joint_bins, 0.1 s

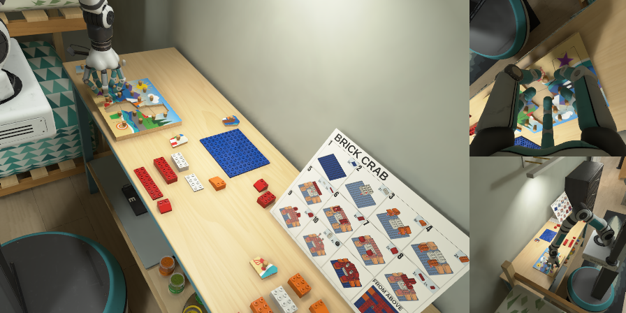R joints -41 39 118 0 23 41, 400 294 73, 0 0 -100, 100 1 0, 47, tips 0 -31 147, 29 -9 147, 19 26 146, -18 25 147, -29 -9 147. Torso joints 715. Base. Camera 68 -768 792, 51 55 -67, 81 -56 16

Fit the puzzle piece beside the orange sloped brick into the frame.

122 131 118 128 136 136 74 128 128 128 128 128 128 127 127 128 128 128 128 128 128 128 128 128 128 128
